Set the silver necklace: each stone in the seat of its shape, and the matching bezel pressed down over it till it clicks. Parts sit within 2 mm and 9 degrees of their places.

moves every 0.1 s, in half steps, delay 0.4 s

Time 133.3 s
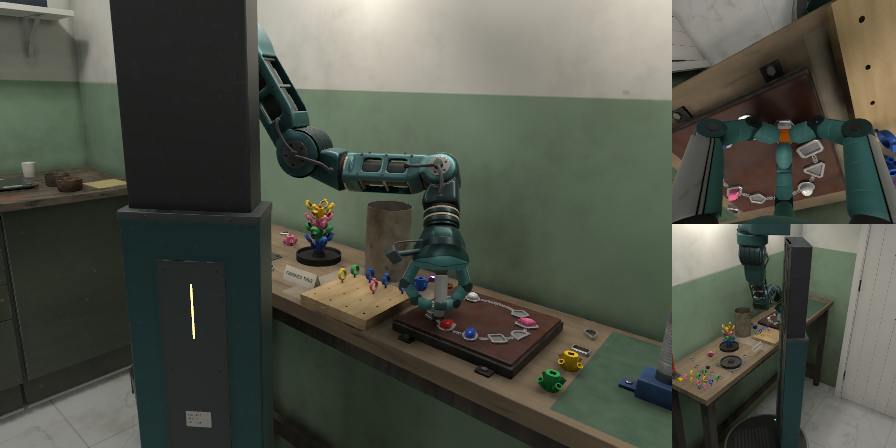C515 R547592444501600499512501599013t500486633i514508633m487507633e488528487

R478440531501470498500t500494501i505503501m494503501
R463426555500458497500
R450424575498452499500
R445428589498452499500
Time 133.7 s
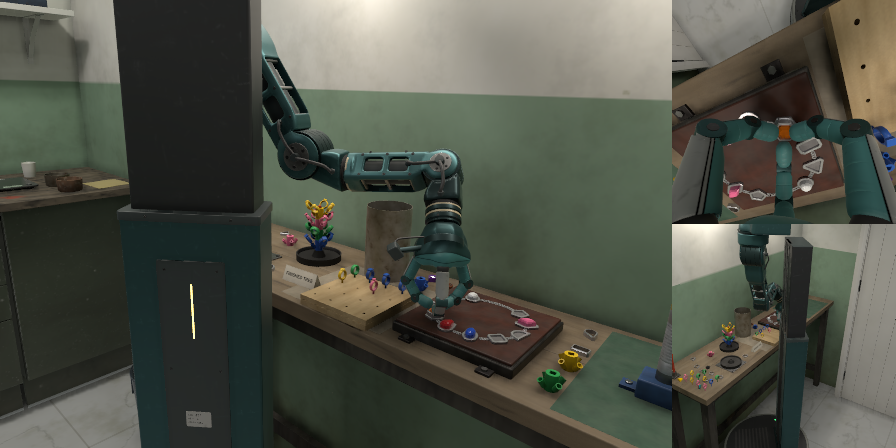C515 R547589444500600500510500599016t500483636i514508635m486508636e487529488

R443432595498454499500
R441436598498454499500
R438442603497454500500
R436452609497456500500
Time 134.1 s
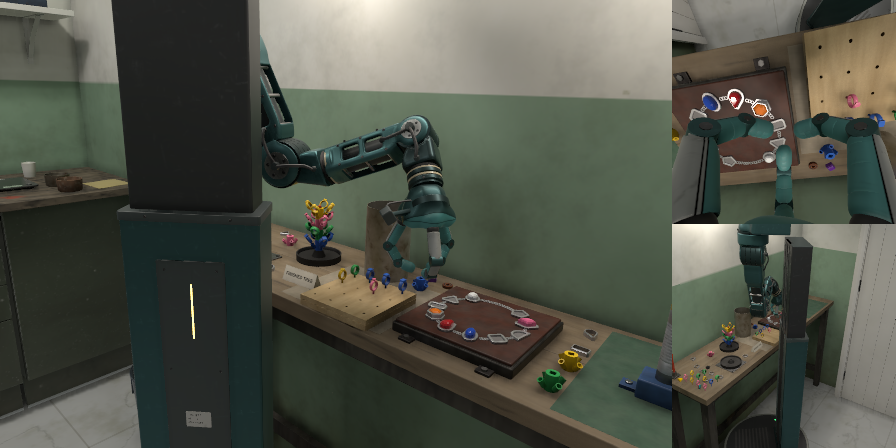C515 R540574455502600499482501598027t500478637i519511636m481511637e476535494

R438464613494456501500
R441478615490454503500
R443490619488454503500
R442500621488456503500
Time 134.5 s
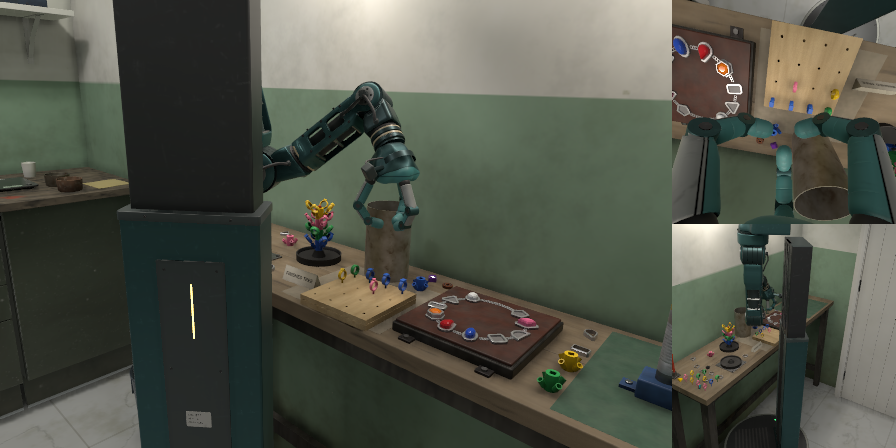C515 R527560476504600497450504586028t500478637i519511636m481511637e462540502

R440506620489454502500
R437508617492452501500
R429506614494450501500
R423506610496446502500
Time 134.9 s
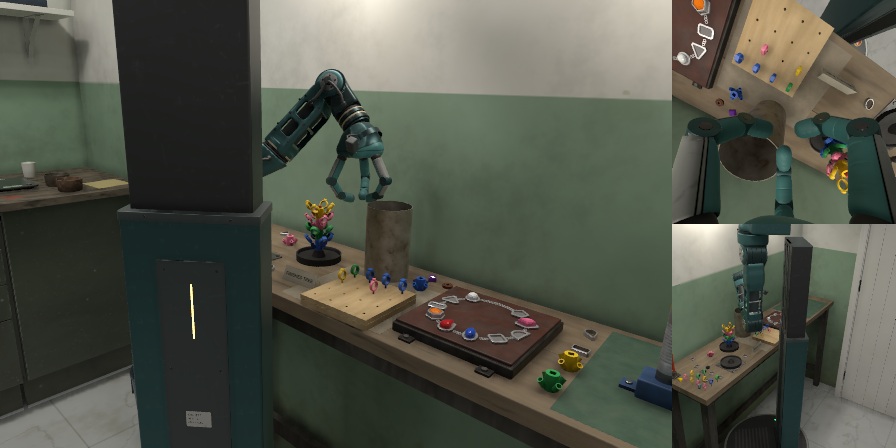C515 R514555501505599490424510564028t500478637i519511636m481511637e449541504

R414510601500444503500
R406514592502444504500
R396526575503444507500
R389538560505446511500
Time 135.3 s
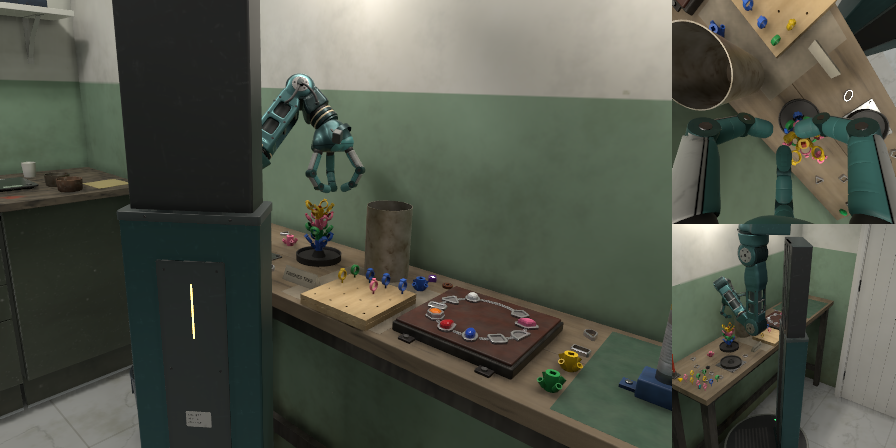C515 R500555526510598484406514532028t500478637i519511636m481511637e444541501

R387550544506450512500
R387560529507454515500
R390570522505456516500
R394576517505458516500
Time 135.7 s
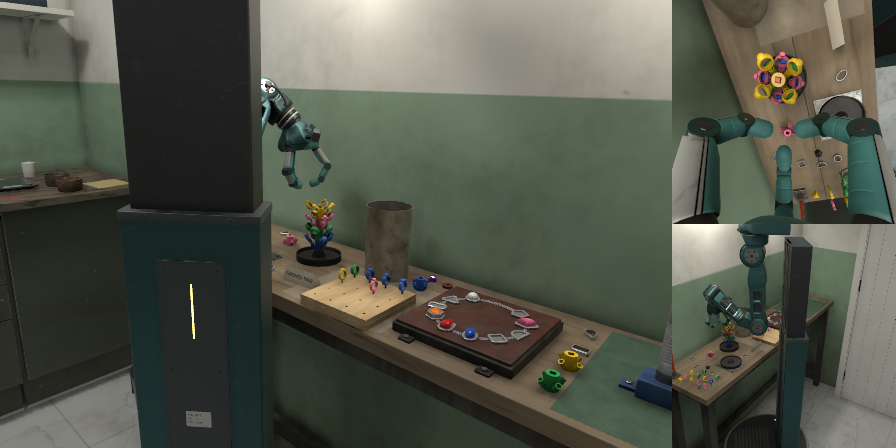C515 R481559546514598488401513490028t500478637i519511636m481511637e446541497

R398582515507460515500
R407582512505464514500
R429568510503472510500
R450550508501480506500
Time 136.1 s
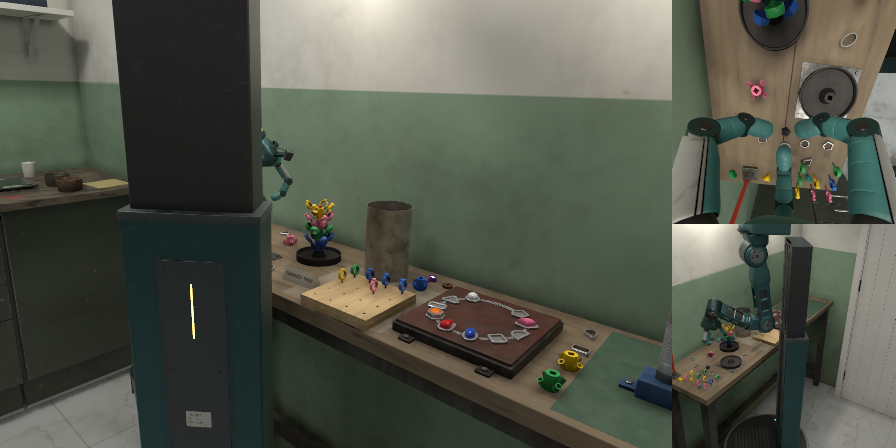C515 R456571554508600495410506456028t500478637i519511636m481511637e451540489

R469530505502488504500
R485516504500494503500
hold
hold
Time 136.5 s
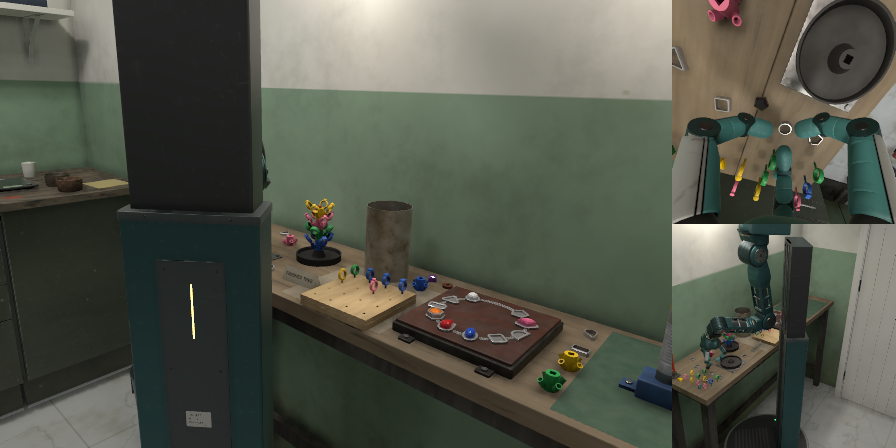C515 R437587556501600499424501434028t500478637i519511636m481511637e456539489

R500500500
hold
hold
R500512500
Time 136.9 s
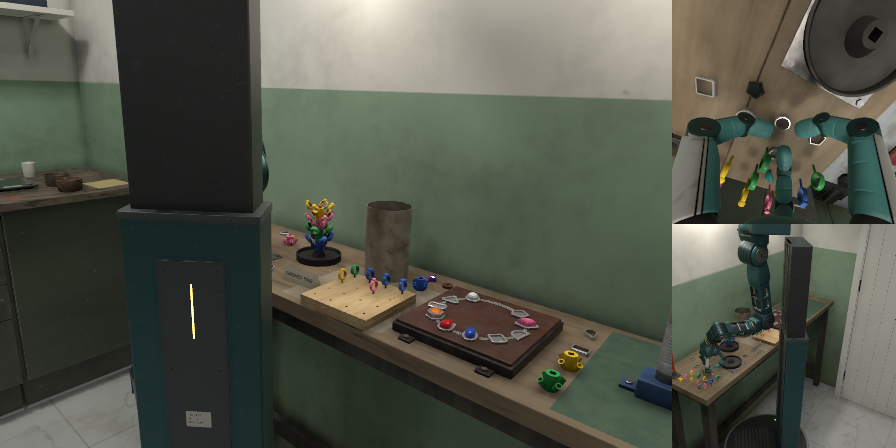C515 R433592557500600499429500430028t500478637i519511636m481511637e456539490

R498526499
R498532499
R500528500
R500520500
R500512500
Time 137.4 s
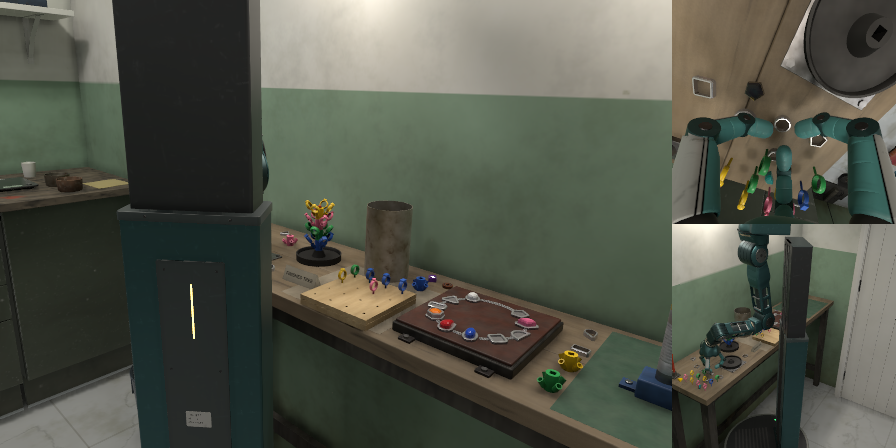C515 R433594557500600500429500430028t500478637i519511636m481511637e456539490

hold
hold
Rt500504500i498499500m503498500
Rt500506500i496497500m505497500
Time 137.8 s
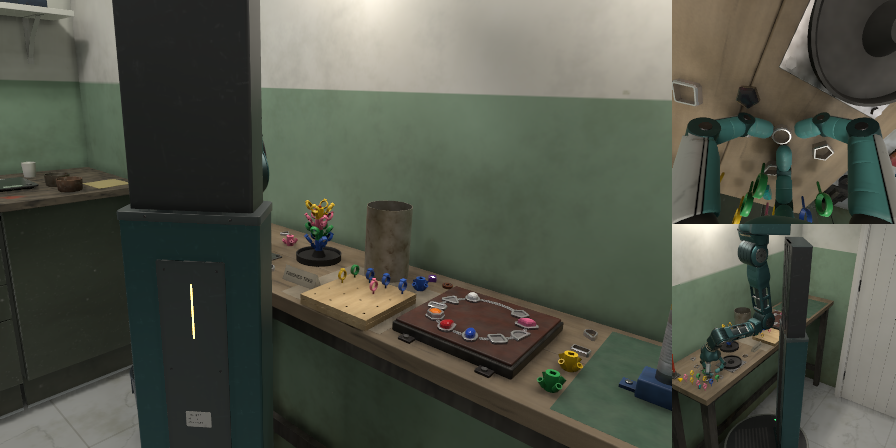C515 R433599557500600500429499430028t500478637i519511636m481511637e456539490

Rt500506500
Rt500502500i496497500m502499500
Rt500498500i496497500m500500499
Rt500500499i498499499m503498498
Rt500503498i497498497m505497497
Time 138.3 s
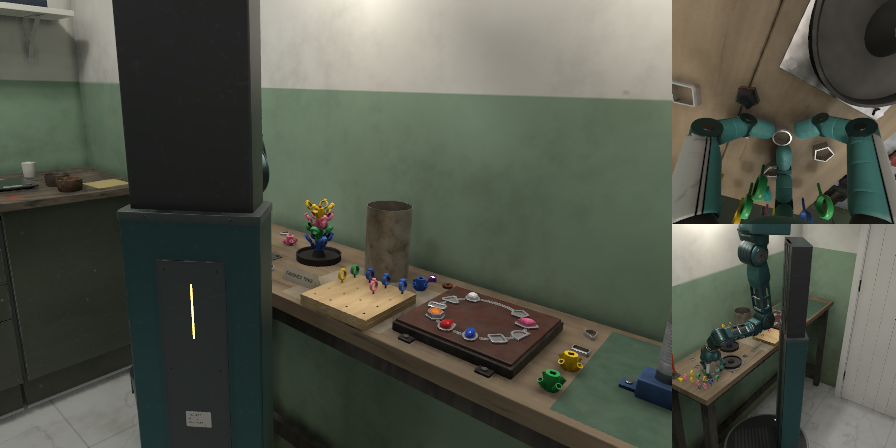C515 R433599557500600500429500430023t500481637i518510637m483510637e456539490

Ri499499498m504497498
hold
hold
R500490500
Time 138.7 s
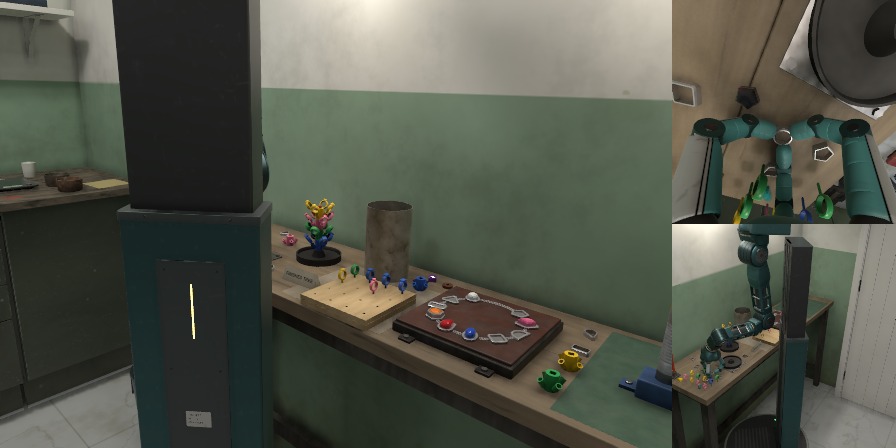C515 R433599557500600500429500430020t500481637i514508637m484509637e456539490

R501476498501500498500
R507460493502500494500
R521446485498500489500
R543430472494508488500
R564420463489518487500
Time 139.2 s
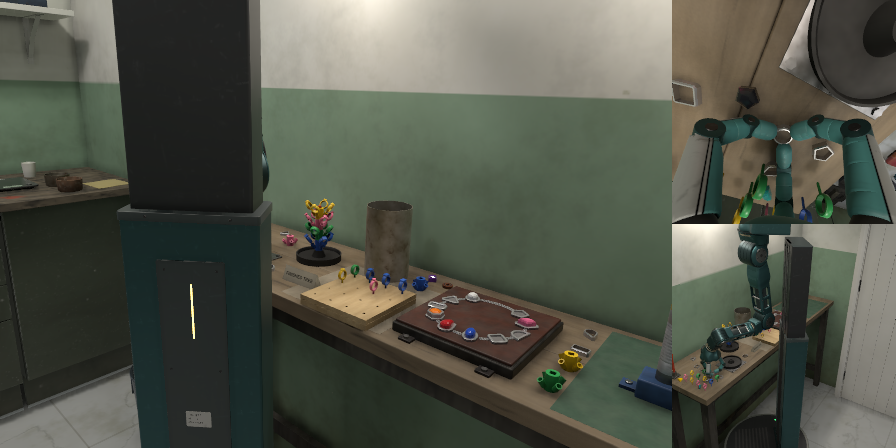C515 R433598557500600500429500430018t500482636i515508636m485509636e456539490

R582416466489524487500i497498498m503497498
R592418475489528487500i497497497m503497498
R602424485488534489500i496497497m503497498
R609430493490536490500i496497497m503497498
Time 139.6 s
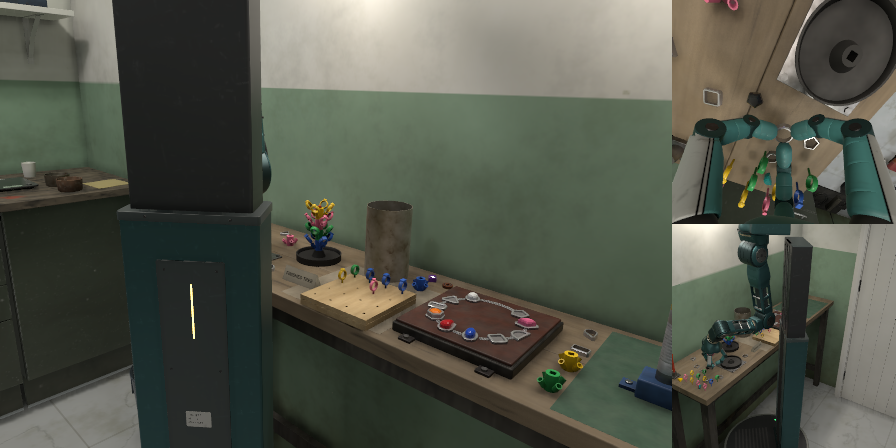C515 R438587554506600498427503432018t500483636i515509636m485509636e458539488

R615440492491536491500i497497498m503497498
R619450485493538493500i497497498m503497498
R623460471496540492500
R622468455499538494500
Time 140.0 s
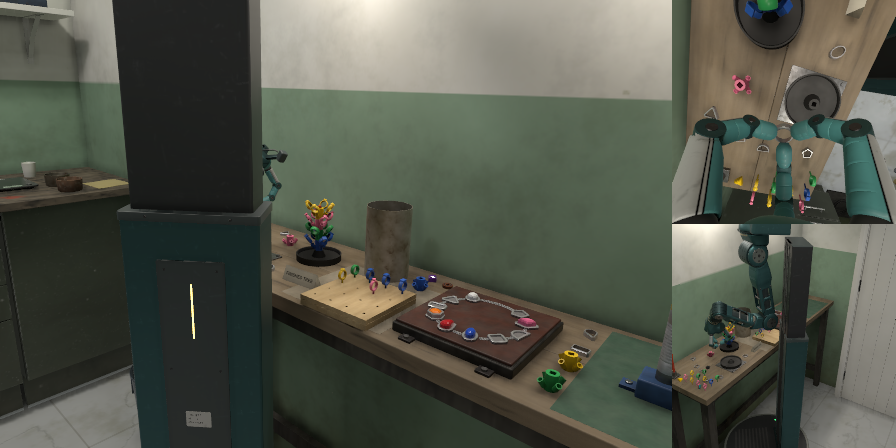C515 R457569547513599489415505448018t500483636i515509636m485509636e452539487

R617478441501536496500i497497497m503497498
R612484431502536497500i497497497m503497498
R606486422507534497500t500503498i497497497m503497498
R603486416510532497500i497497498m503497498
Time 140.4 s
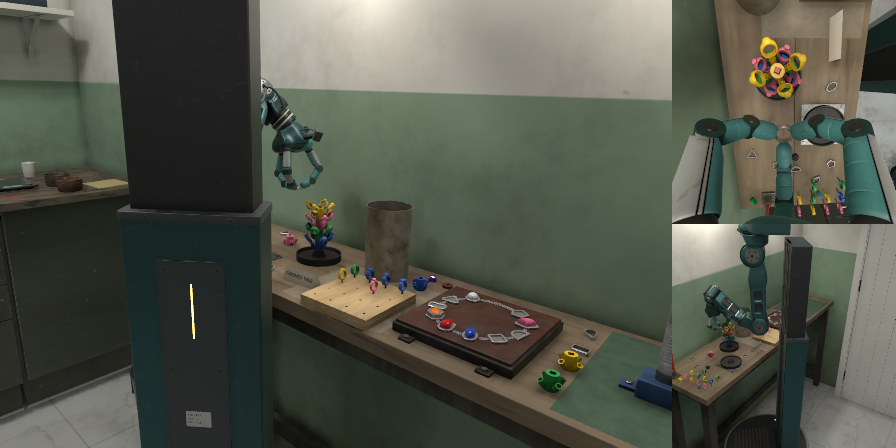C515 R483558543512597480404507474018t500483636i515509636m485509636e445541498

R600488410512530497500i497497498m503497498
R597490407514528498500i497497498m503497498
R595496403516526499500i497497498m503497498
R593504402516524499500i497497498m503497498
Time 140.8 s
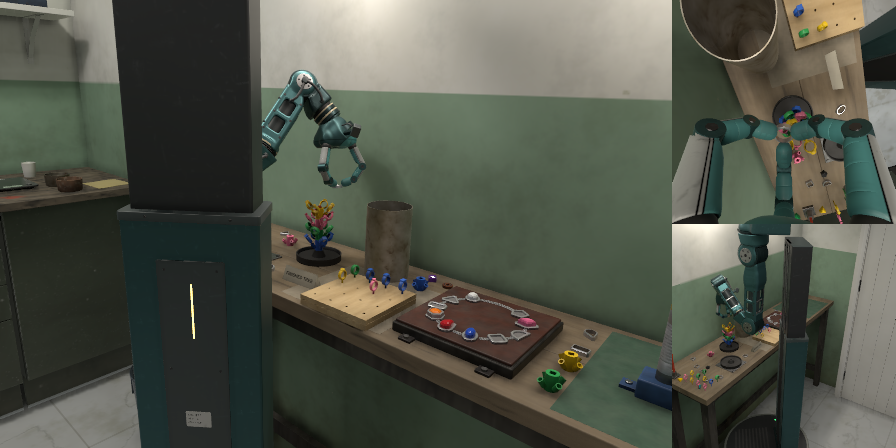C515 R506554529507598481400507501018t500483636i515509636m485509636e448541505

R592516401513524499500i497497498m503497498
R588528403510524500500i497497498m503497498
R584542408507522500500i497497498m503497498
R582556411506520499500i497497498m503497498
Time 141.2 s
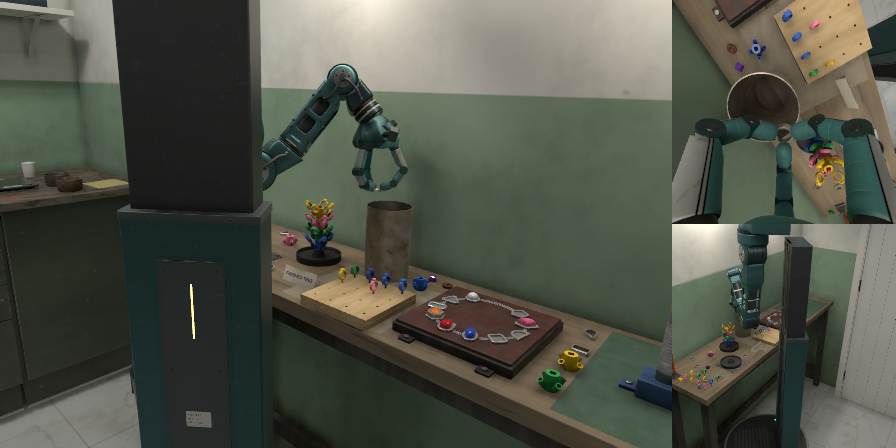C515 R527552509503600491403505523018t500483636i515509636m485509636e461540507

R574572418503518500500i497497498m503497498
R568584423501516498500i497496498m503497498
R563590430500514497500i497496498m503497498
R557588438498514499500i497496498m503497498
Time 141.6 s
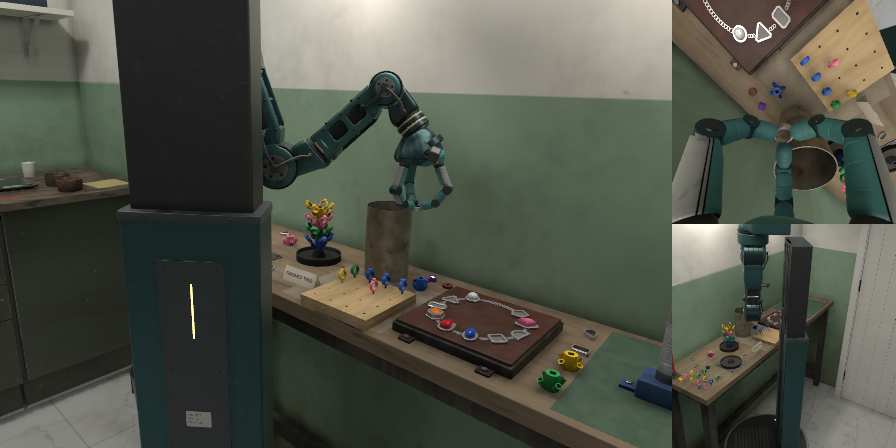C515 R545558488501600499408501540018t500483636i515509636m485509636e474537501

R544572453498512499500i497496497m503497498
R530552465500508497500i497496497m503497498
R518532479i497496497m503497498
R510516490i497496497m503497498
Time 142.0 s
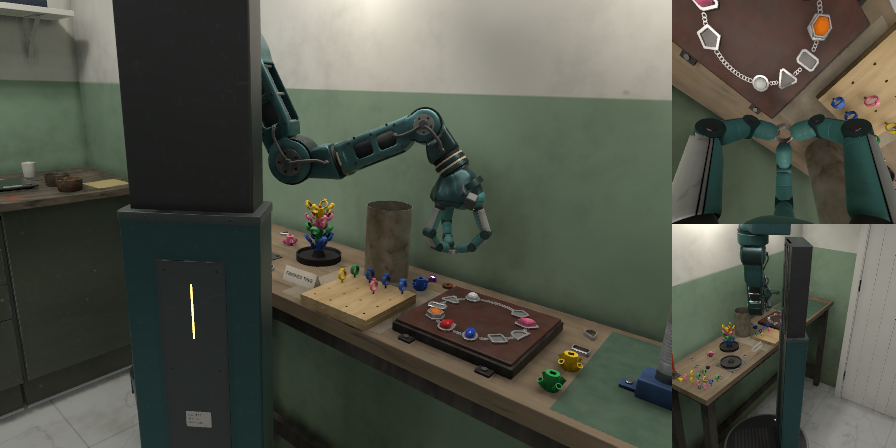C515 R560575472499600501414499550018t500483636i515509636m485509637e483533495

R504506498498502499500i498497498m502497498
Rt500502499i498497499m501498499
Ri498497499m501498499
Ri498497498m501498498
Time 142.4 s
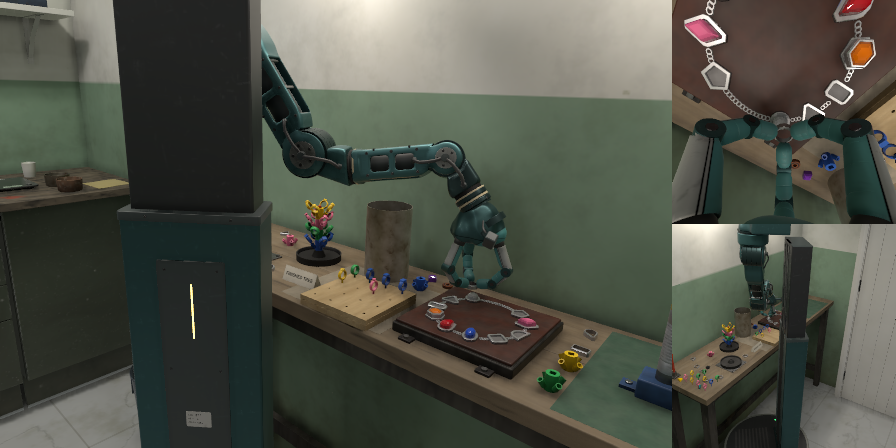C515 R567587464499600501417499556018t500483636i515509636m485509637e489529492

Ri498497498m501498499
Ri498497498m501498499
Ri498497498m501498499
Ri498497498m501497499
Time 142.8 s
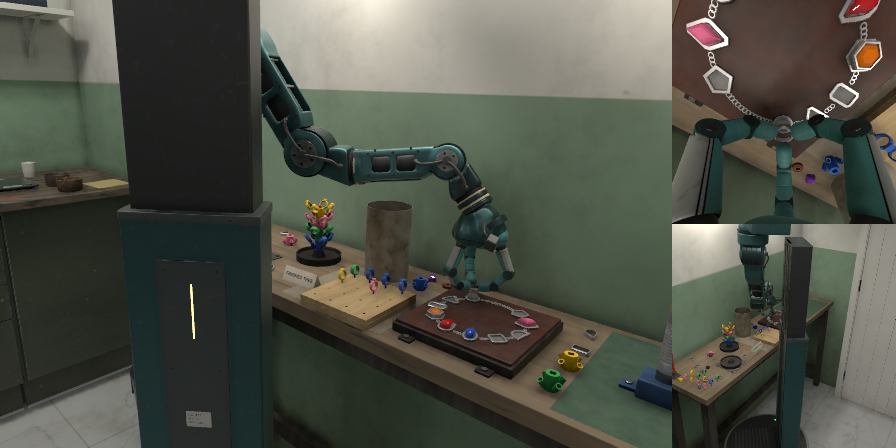C515 R568588463500600500417500556018t500483636i515509637m485509637e490528492

Ri498497498m501498499
R500508500500504500500i498497498m501498499
R501514498500510500500i498497498m501498499
R503516500i498497498m501498499
R502514501i498497498m501498499
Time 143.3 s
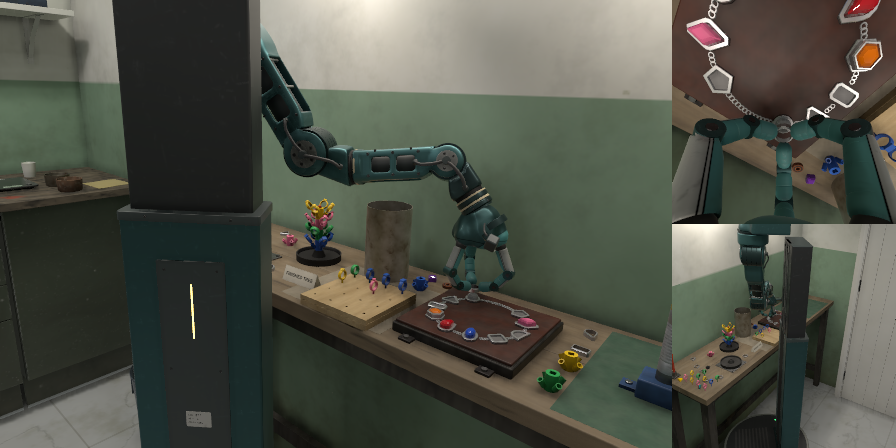C515 R568588463500600500417500556018t500483636i515509636m485509636e490529492

R500510500i498497498m501498499
R498508499t500501499i499498498m501498499
Ri500499500m501499500
Rt500499500i501500500m499500500
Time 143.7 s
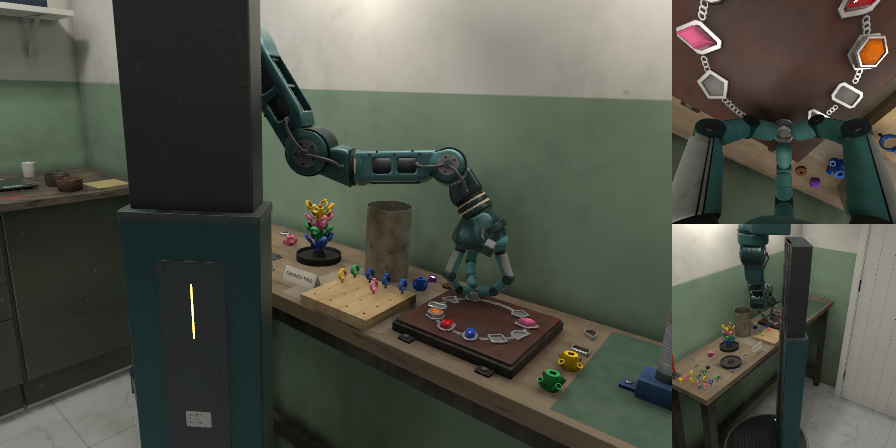C515 R568590463500600500420500560018t500483636i515509636m485509636e491528492

Rt500498500
R500504500t500497501i502501501m498501500
Rt500497500i503502500m497502500
hold
